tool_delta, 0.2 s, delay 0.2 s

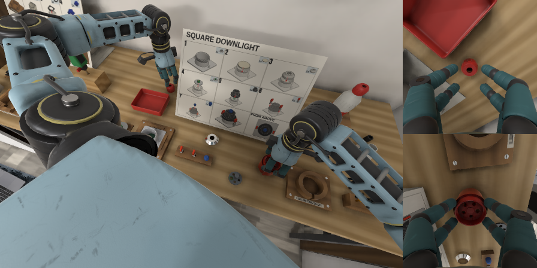R 222 495 183, 0 100 0, -40 0 -92, 42, tips 18 -29 131, 19 30 132, -19 29 131, -19 -29 132. L -136 488 543, 0 100 0, -47 0 88, 35, tips 18 26 131, 19 -26 131, -19 -26 131, -19 26 131. Base. Head 43 60. Camera 1313, 0 87 49, 100 0 0

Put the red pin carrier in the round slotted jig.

R500500500500500500478t500516495i500476492m500476492r500524493 L500500500500500500499t500500500i500501500m500500500r500500500 B500500500 E500500
